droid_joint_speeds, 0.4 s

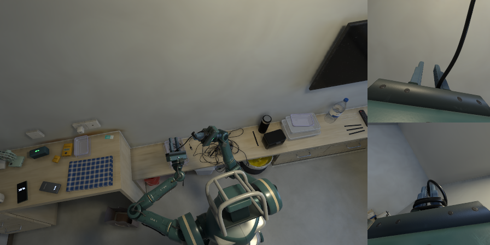R joints 47 -8 -8 108 104 -50 -117, 415 6 908, -5 75 66, 13 -65 75, 9. L joints 72 46 -77 127 -28 -64 59, 536 100 737, 91 -23 33, -3 -87 -50, 26. Torso joints 405. Base. Camera -92 217 1998, 48 -15 -86, -40 -91 -7

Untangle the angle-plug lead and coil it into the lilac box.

[0.04, 0.00, 0.01, -0.08, -0.25, 0.22, 0.01, 1.00, -0.02, -0.05, 0.01, 0.00, -0.02, -0.13, -0.02, 0.76, 0.001, 0.000, 0.000, 0.000]
